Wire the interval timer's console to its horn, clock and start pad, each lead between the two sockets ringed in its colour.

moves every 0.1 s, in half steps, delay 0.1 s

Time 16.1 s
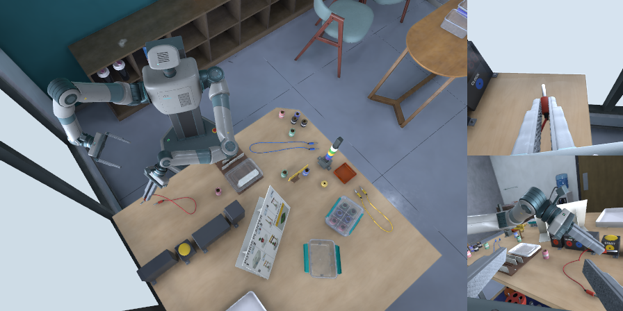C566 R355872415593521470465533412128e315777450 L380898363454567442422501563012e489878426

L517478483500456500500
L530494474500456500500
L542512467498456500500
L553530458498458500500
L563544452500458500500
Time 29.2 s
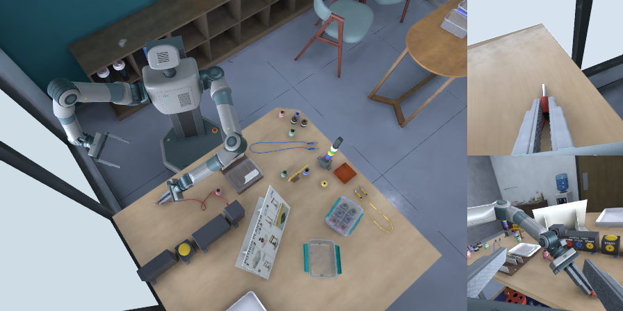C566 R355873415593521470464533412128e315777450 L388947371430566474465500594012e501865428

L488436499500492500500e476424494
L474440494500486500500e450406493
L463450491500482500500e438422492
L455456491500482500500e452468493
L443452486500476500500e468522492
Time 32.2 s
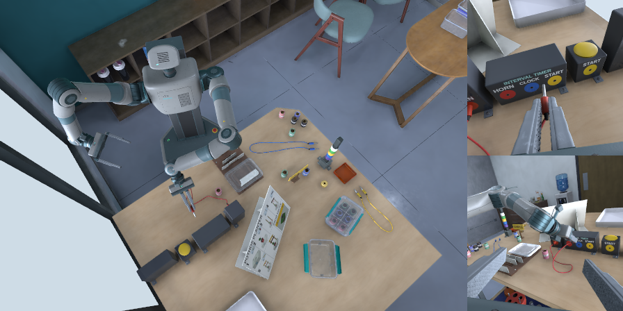C566 R355872415593521470465533412128e315777450 L443919352534566433411500455012e496847427

L575562517500482500500
L565554514500484500500
L551544512500488500500
L541534509500492500500
L528522508500494500500
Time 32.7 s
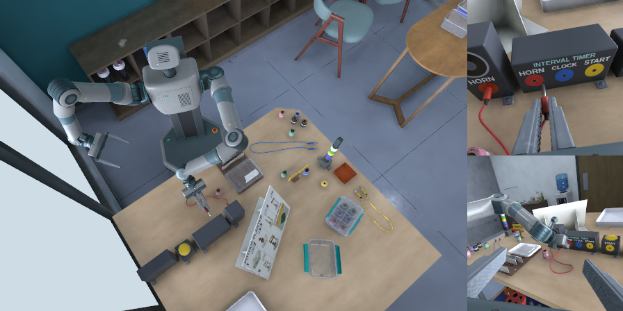C566 R355872415593521470464533412128e315777450 L460934355543567439418500443012e503856428

hold
hold
hold
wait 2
L509498493
L515500483
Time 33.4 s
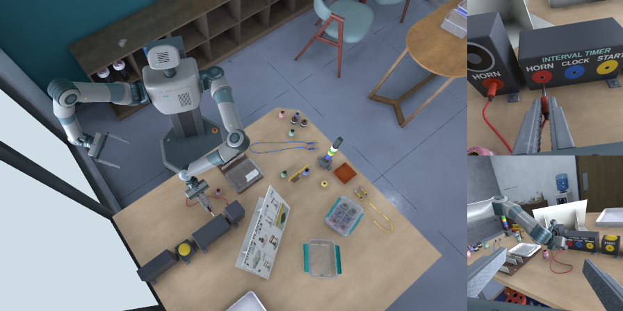C566 R355873415593521470464533412128e315777450 L463937356544567440420500441012e505858429

L519500479500498500500e500502500
L517500483e500500500
L515498483e498496500
L515498483e500500500
L517498479
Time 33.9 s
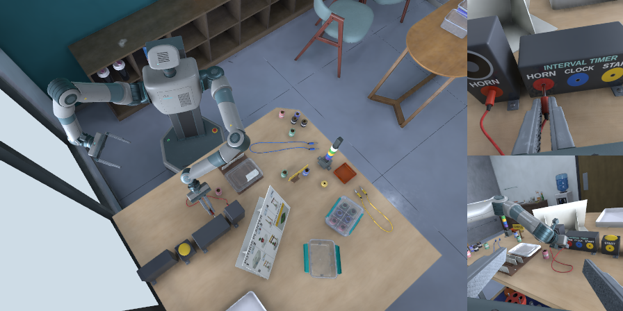C566 R355873415593521470464533412128e315777450 L467937352545567441420500440012e505858429

L522496475
L524496474
L526498470
L528498466496500500500
L533498460
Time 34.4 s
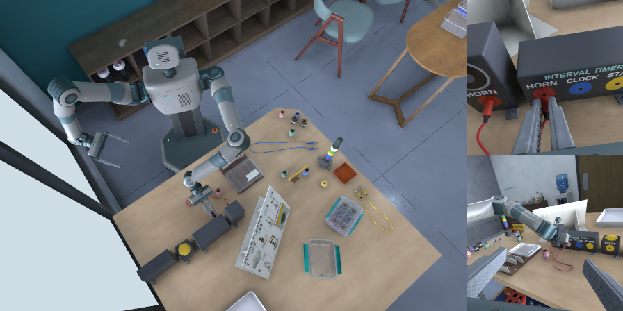C566 R355872416593521470464533412128e315778451 L470937347544568442420501440012e506858429

L528498468
L524496476
L517496483
L511496493
L504496500
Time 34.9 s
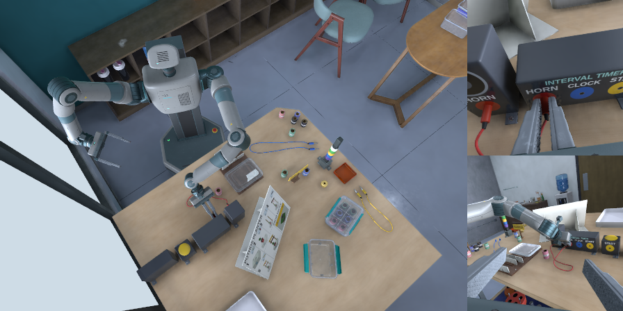C566 R355872416593521470465533412128e315778451 L471937346544569442420501440013e506859429

L502496504
L502496506
hold
L502496504
hold
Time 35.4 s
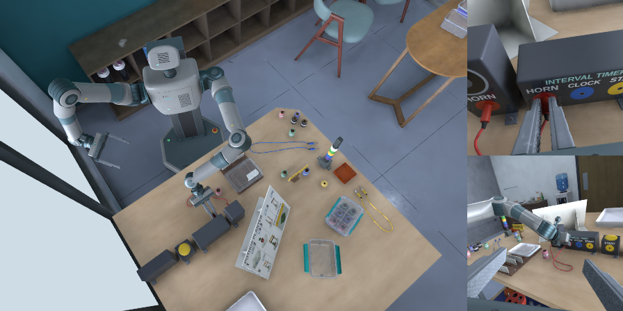C566 R355873415593521470465533412128e315778450 L471937346544567440420500440013e507859429

hold
L500496504498500498515
hold
hold
L502498504500500500500
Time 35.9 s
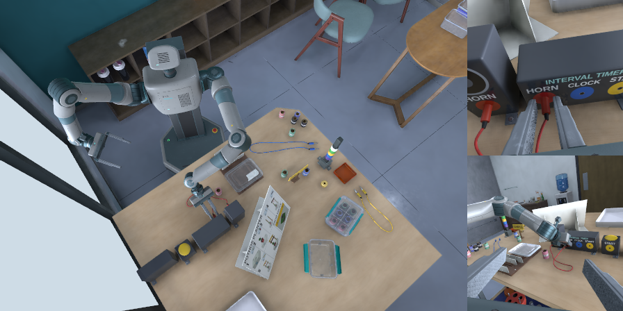C566 R355872415593521470465533412128e315778451 L471937346545566440420500440028e507859429

L500494504
L493472514
L486448527502502502500e504462502
L487430539506510504500
L495426544511522509500
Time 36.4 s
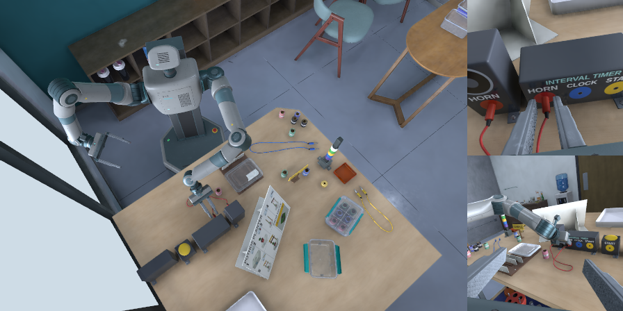C566 R355873415593521470465533412128e315778451 L469933348544567440420500441028e507856429

L507436543517530511500
L517448537521534511500
L522456536523536510500
L522458536521538509500
L523460538520540507500
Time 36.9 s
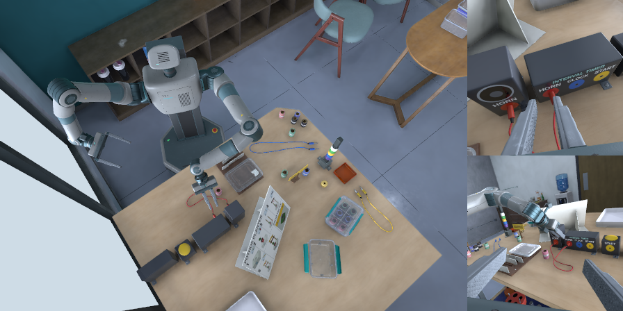C566 R355872415593521470465533412128e315777450 L471919357526577442408500460028e524844438

L525464542518540505500e570470555
L529466544516542503500
L531468548514542503500
L533472550512542503500
L533474550508544501500
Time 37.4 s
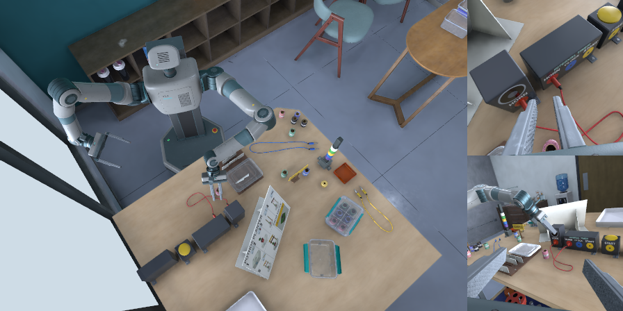C566 R355873415593521470465533412128e315778450 L476911366505585448400500492028e540837451

L534478552504544500500
L536480555502544500500
L536482557500544500500e563508572
L534482556496544502500e559510574
L534480554494544504500
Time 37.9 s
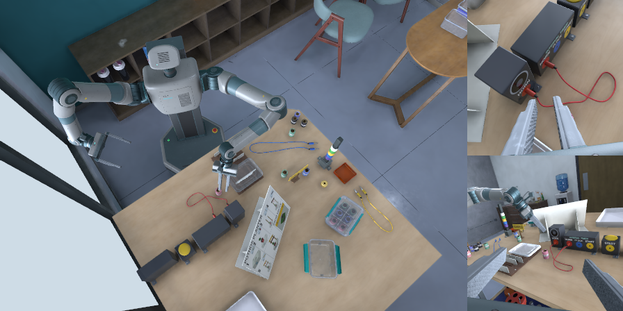C566 R355872415593521470465533412128e315778450 L484906378487587452404500526028e556838467

L534480552492544505500
L533478550487542507500
L533478550485540509500
L529476546483540513500
L527476544483538515500
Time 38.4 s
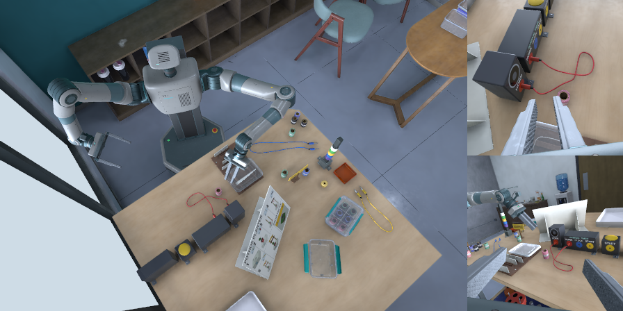C566 R355872415593521470465533412128e314778450 L492902390467582453418500557028e569843487

L523478540483534517500
L520480535483530517500
L516480529485526515500
L514482525487522513500
L511486519491516511500
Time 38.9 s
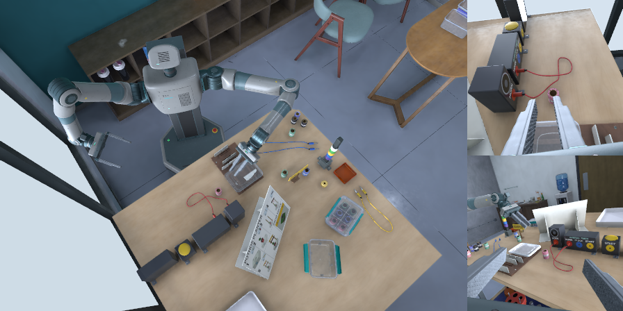C566 R355872416593521470464533412128e315778450 L498897399444569455437500578028e577853505

L507490517493512510500
L503492510496508506500
hold
hold
hold
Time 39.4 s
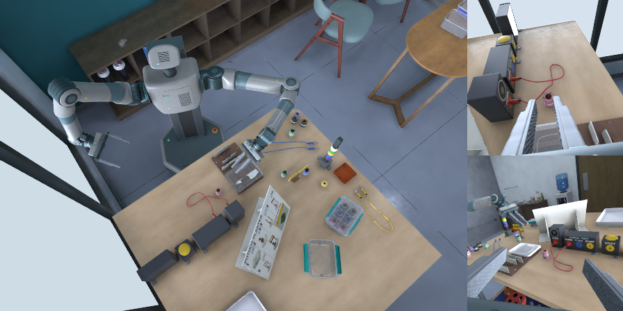C566 R355872416593521470464533412128e315778450 L499895401437564456443500582028e577855508

hold
hold
L498498502
L496498502
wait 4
B499502500
B496507499
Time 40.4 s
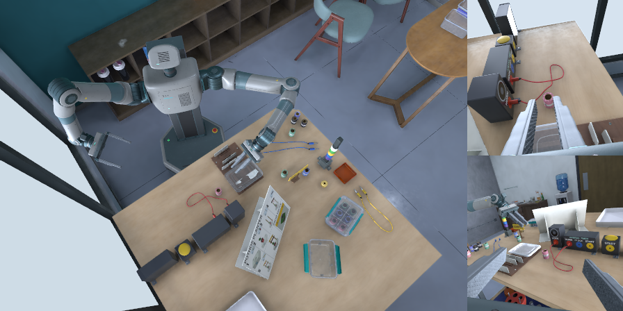C566 R355872416593521470464533412128e315778450 L499895401437564456443500582028e577855508

B493512498
B490516497
B487521497
B484526496
B482530496
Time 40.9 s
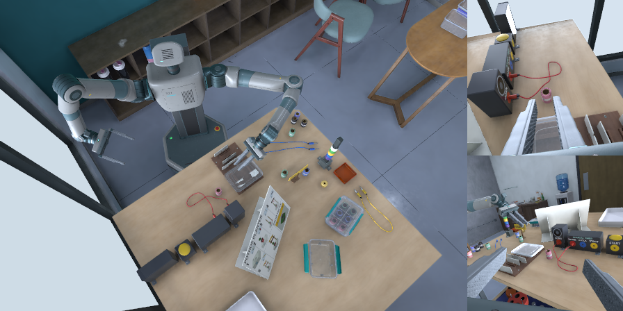C566 R360872422593521469464533413128e320777457 L504895406437564457444500583028e583855512

B479534495
B477538494
B475541493
B473544493
B471548493
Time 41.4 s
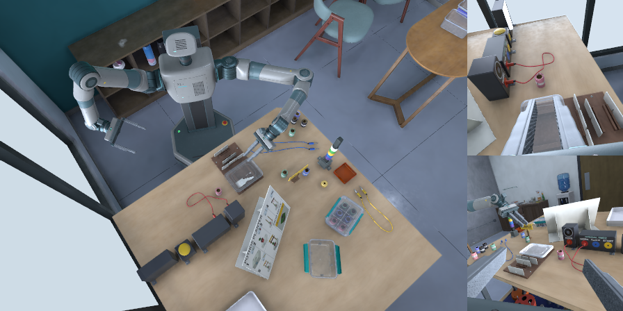C566 R374872439592521467462533413128e335778474 L517895420436564458445500584028e599855525

B469551493
B468554492
B467556491
B465558491
B464560491
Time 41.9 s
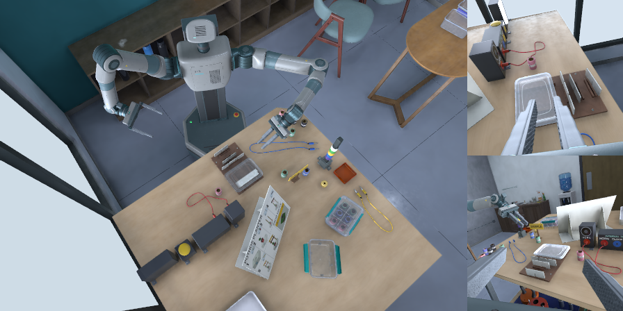C566 R396872463591521465459533415128e357778500 L538895440435564460448500585028e623855542

B464561491
B463561491
B462562491
B462563490
B463562490
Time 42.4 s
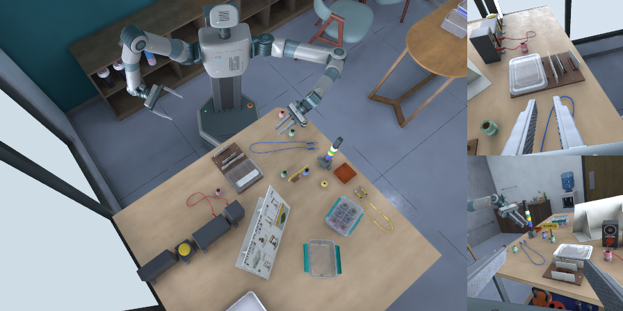C566 R422872490590521461456533416128e385778529 L564895463433564462451500587028e652855561

B463561491
B464561491
B465560491
B465558491
B466555492
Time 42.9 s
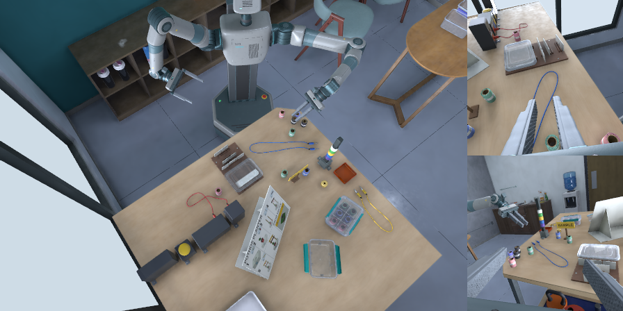C566 R450872517588521458453533418128e414778557 L590895484432564465454500589028e682855579

B468553492
B470550492
B471548492
B473545493
B476541494
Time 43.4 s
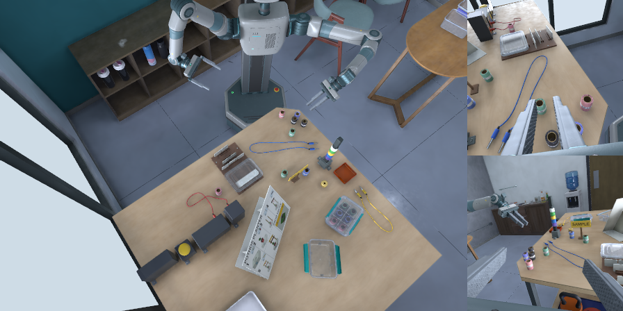C566 R474872539587521455451533419128e439778580 L613895502431564467457500590028e708855594

B478537495
B480533495
B482529495
B485524496
B488520497
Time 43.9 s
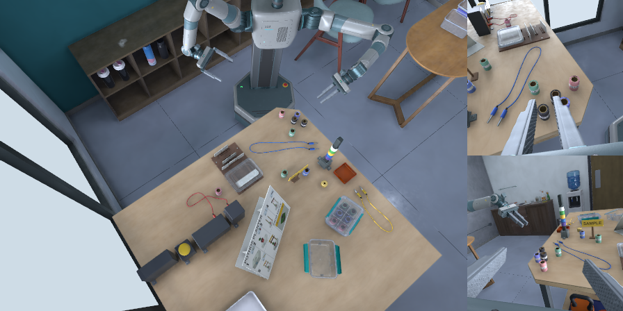C566 R491872554586521453449533420128e457778595 L630895514430564468459500591028e726855604

B491516498
B493511499
B496506499
hold
B502503498
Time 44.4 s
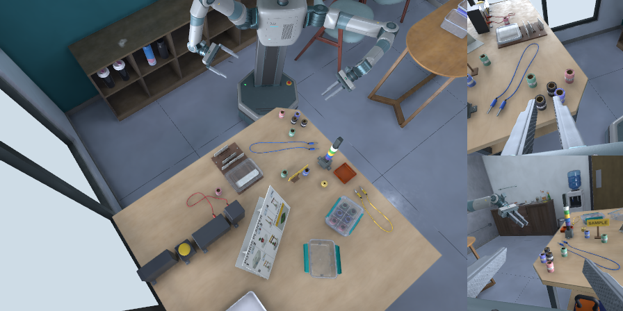C566 R498872559586521453448533421128e464778601 L636895518430564469460500591028e733855608

B505508496
B508513494
B510518492
B513522490
B515526488
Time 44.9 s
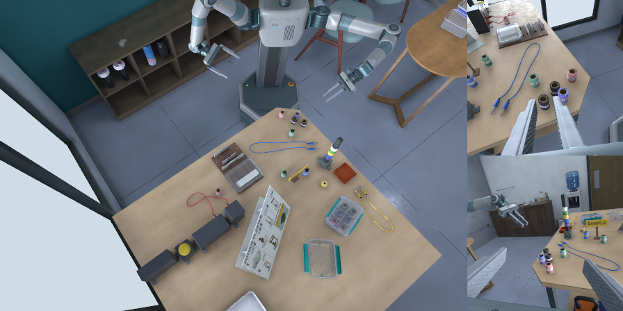C566 R500873558585521451447533422128e468778600 L638895514430564470461500592028e737855602

B518530486
B520534484
B523538482
B525542481
B527545479
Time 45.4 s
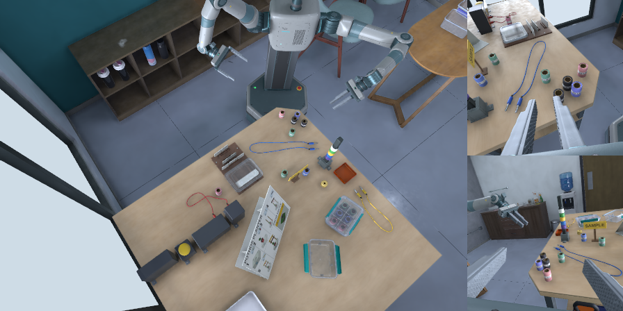C566 R514872551582521446442533425128e486778595 L648895499428564475467500594028e754855577

B529548478
B531551476
B532553475
B534555474
B535558473
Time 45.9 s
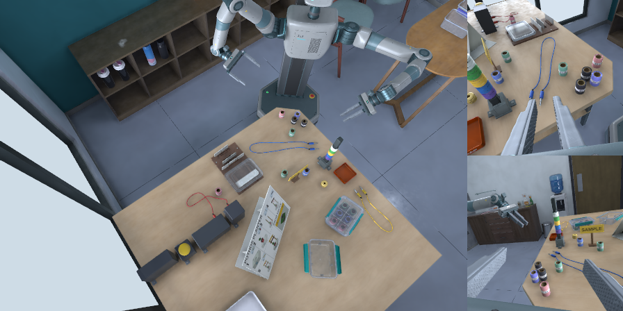C566 R530872542577521440436533430128e504778588 L659895479426564481475500597028e770855551

B536560472
B537560471
B538561471
B538562471
B538562471
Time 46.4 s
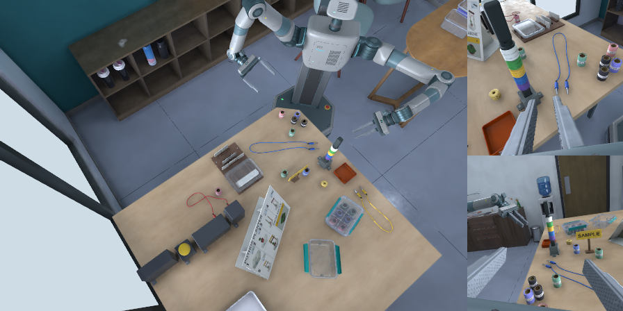C566 R550872527570521432429533438128e529778576 L672895450424564489486500599028e789855511

B538562471
B538562471
B537561471
B537560472
B536559473
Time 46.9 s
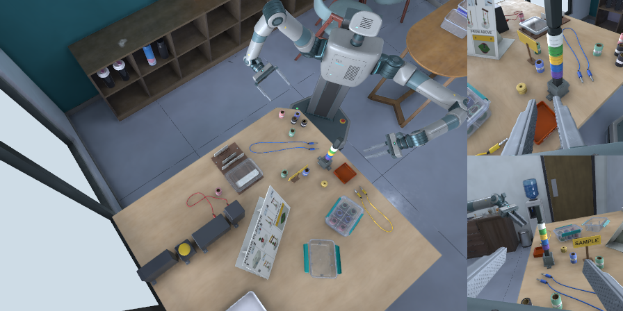C566 R570872508561521423422533447128e558778558 L682895417423564498498500600028e807855458

B535557473
B533554474
B531552475
B530550477
B529547478
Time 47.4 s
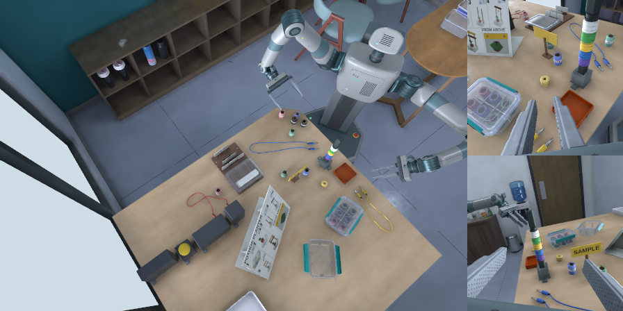C566 R584872492554521418417533454128e574778545 L687895391424564505507500600028e815855425

B526544479
B524540481
B522536483
B520533485
B517529486
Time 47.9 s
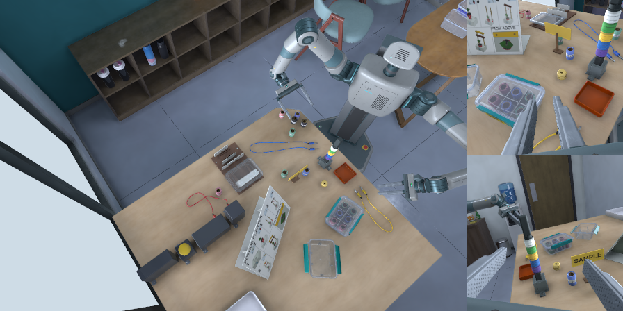C566 R594872478547521414414533461128e588778531 L689895369424564511515500599028e819855393

B514525488
B512520491
B509516493
B506511495
B504506497
